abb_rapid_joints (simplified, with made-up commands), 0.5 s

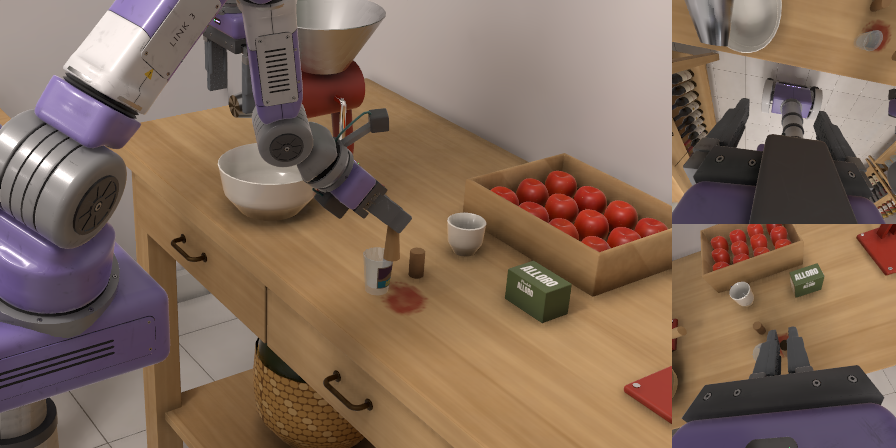R joints -27 42 -18 129 -145 38 -19, 514 -118 147, 74 -11 -67, -15 -99 0, 15. L joints -14 19 -1 112 -23 56 27, 408 134 262, 0 0 -100, 0 -100 0, 94. Torso joints 307. Camera -315 -1191 819, 50 74 -45, 83 -55 3
T_ROB_R: MoveAbsJ [-27.3,42.4,-18.5,128.9,-144.8,38.3,-19.4], v10, fine, tool0;
T_ROB_R: g_MoveTo 14.9;
T_ROB_L: MoveAbsJ [-14.3,18.9,-1.4,111.5,-23.1,56.4,26.9], v10, fine, tool0;
T_ROB_L: g_MoveTo 94.0;
Set_torso [307.2];

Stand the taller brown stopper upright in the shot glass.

T_ROB_R: MoveAbsJ [-27.9,52.1,-15.5,121.4,-147.0,38.8,-18.0], v150, fine, tool0;
T_ROB_R: g_MoveTo 12.6;
